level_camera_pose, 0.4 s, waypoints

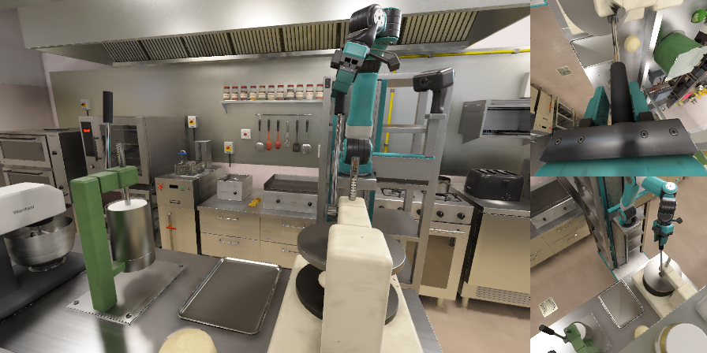R 193 -57 696, -36 91 -20, -17 -28 -95, 35. Camera 592, 0 24 97, 100 0 0
R548486424464591480483472405035

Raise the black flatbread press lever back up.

R547485419474594479493477403035
